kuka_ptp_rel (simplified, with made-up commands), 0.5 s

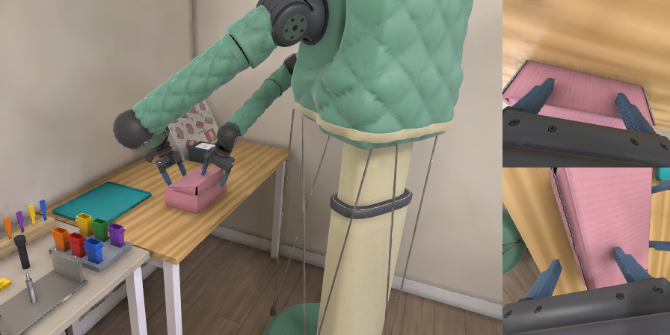R joints 67 -4 -122 98 39 -64 -1, 457 297 105, 26 19 -95, 77 55 32, 85. L joints 22 52 -49 89 77 -85 59, 583 406 61, -37 -26 -89, 58 -81 0, 100. Torso joints 945. Base. Camera -906 921 798, 79 -47 -39, -50 -87 3

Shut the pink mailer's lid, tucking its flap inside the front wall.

R: PTP_REL {A1 -0.94, A2 -0.84, A3 0.28, A4 -3.75, A5 8.63, A6 0.81, A7 -5.86}
R: GRIP(84.7)
